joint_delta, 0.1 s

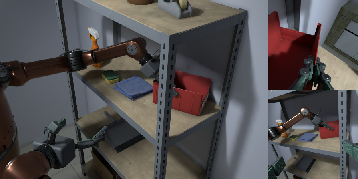R joints 48 45 -8 107 -76 63 -31, 537 -43 1264, 25 94 -22, 97 -23 9, 138. L joints 59 62 -23 67 -102 64 -14, 814 383 1132, 72 -26 -65, -34 -94 -1, 3. Torso joints 393. Camera 785 -682 1842, -12 82 -55, 99 14 0

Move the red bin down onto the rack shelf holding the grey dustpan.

L499501502501503500501497
